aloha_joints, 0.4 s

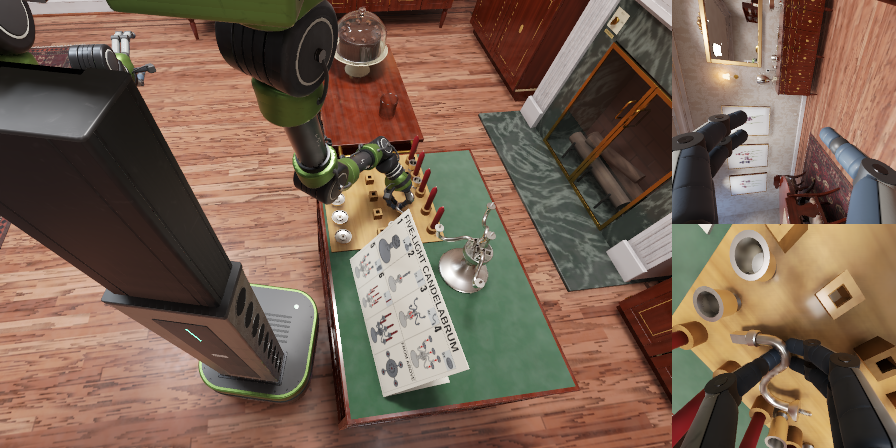R joints 27 8 59 -55 -72 -77, 384 -499 825, -10 -17 -98, 33 92 -19, 4, tips 0 -11 145, 12 10 146, -12 11 147. L joints 14 -19 140 0 -81 0, 502 326 1232, 95 24 -18, -17 -4 -98, 80, tips 0 49 146, 12 -48 147, -12 -48 147. Torso joints 824. Base. Camera -347 -345 1817, 53 5 -85, 12 -99 2
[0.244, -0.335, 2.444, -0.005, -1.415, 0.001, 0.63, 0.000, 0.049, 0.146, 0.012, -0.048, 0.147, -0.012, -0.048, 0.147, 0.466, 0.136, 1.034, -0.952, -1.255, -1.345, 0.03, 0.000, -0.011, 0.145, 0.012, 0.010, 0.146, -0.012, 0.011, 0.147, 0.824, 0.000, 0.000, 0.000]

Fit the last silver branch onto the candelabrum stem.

[0.244, -0.335, 2.444, -0.005, -1.415, 0.001, 0.63, 0.000, 0.049, 0.146, 0.012, -0.048, 0.146, -0.012, -0.048, 0.146, 0.613, -0.025, 1.566, -0.731, -1.474, -1.611, 0.00, 0.000, 0.009, 0.134, 0.012, -0.005, 0.139, -0.012, -0.007, 0.139, 0.824, 0.000, 0.000, 0.000]
